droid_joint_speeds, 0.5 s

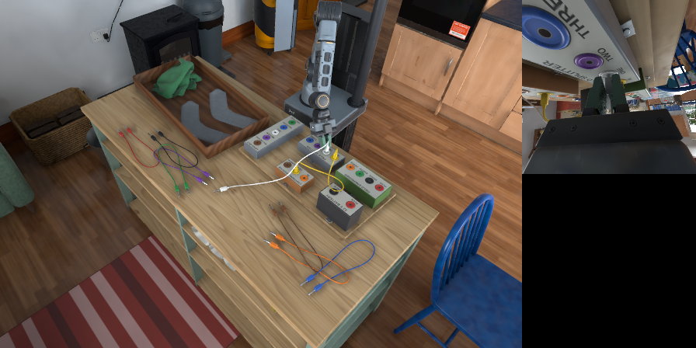R joints -37 8 137 67 16 -91, 341 269 91, 21 48 -85, -91 41 0, 13. Torso joints 478. Base. Camera 1367 851 1171, -49 -46 -74, -69 72 1

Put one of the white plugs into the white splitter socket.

[0.00, 0.00, 0.01, 0.03, 0.00, -0.03, 1.00, -0.001, 0.000, 0.000, 0.000]
